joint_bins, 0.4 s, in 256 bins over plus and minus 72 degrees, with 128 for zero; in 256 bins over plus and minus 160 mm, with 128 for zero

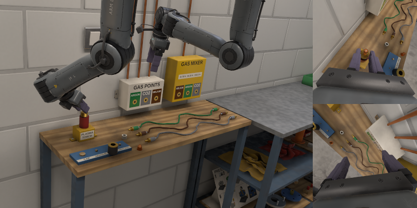R joints -5 2 -10 112 23 -97 105, 426 -211 298, 18 6 -98, 87 -47 13, 94. L joints 8 -11 31 61 -60 -52 134, 453 95 135, 27 -67 -69, -93 -37 0, 26. Torso joints 786. Base. Camera -637 682 636, 70 -62 -35, -63 -77 11

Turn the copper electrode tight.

128 128 128 128 128 128 128 255 117 131 85 153 180 108 137 70 128 128 128 128
